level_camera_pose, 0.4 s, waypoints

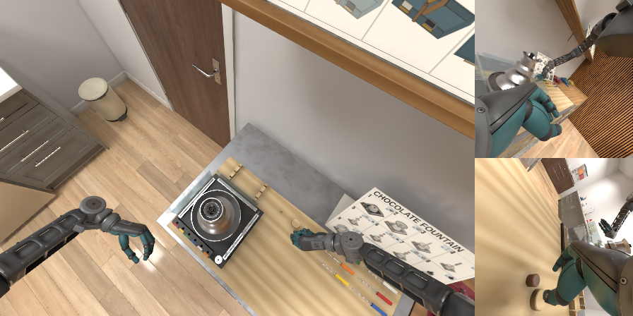R 260 912 19, -20 85 48, -93 -1 -36, 26, tips 15 18 124, 15 75 125, 6 43 74, -10 40 66. L -312 724 -58, 32 34 -88, -94 -1 -34, 14, tips 15 -32 124, 21 -61 125, 4 -61 125, -13 -61 122. Base. Head 0 68. Camera 985, 0 93 37, 100 0 0
R565728255480585548407499464026t500500500i500500500m500500500r500500500 L422681236532534412406499466014t500500500i500500500m500500500r500500500 B500500500 E500500

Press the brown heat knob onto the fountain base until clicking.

R566729254481585549407499464027t500499500m501500500 L422681236532535412406499465014 E499500
